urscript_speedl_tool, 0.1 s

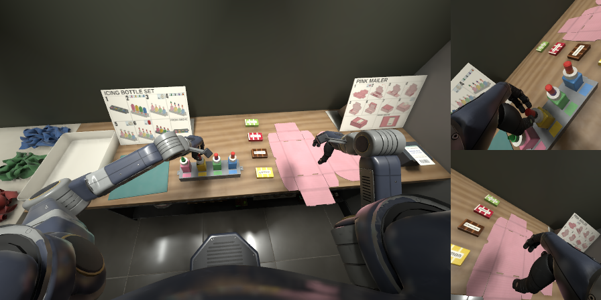R 370 493 333, 0 100 0, 18 0 98, 68, tips 15 5 124, 24 88 125, 7 88 125, -10 41 66, -22 39 59. L -117 552 360, 0 100 -1, -23 0 -97, 14, tips 16 -32 124, 23 -62 125, 2 -60 125, -10 -43 56, -22 -42 51. Base. Camera 709, 0 82 57, 100 0 0

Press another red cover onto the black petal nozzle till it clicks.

speedl(in_tool([0.000, 0.000, 0.000, 0.00, 0.00, 0.00]), a=5) # right
rq_move(75) # right
set_thumb([0.000, 0.000, 0.000]) # right
set_index([0.000, 0.000, 0.000]) # right
set_middle([0.000, 0.000, 0.000]) # right
set_ring([0.000, 0.000, 0.000]) # right
set_little([0.000, 0.000, 0.000]) # right
speedl(in_tool([-0.061, 0.000, -0.074, 0.00, 0.00, 0.00]), a=5) # left
rq_move(171) # left
set_thumb([0.001, -0.011, -0.002]) # left
set_index([0.000, 0.000, 0.000]) # left
set_middle([0.008, 0.009, -0.001]) # left
set_ring([0.000, 0.010, 0.010]) # left
set_little([0.000, 0.000, 0.000]) # left
set_base([0.000, 0.000, 0.00])
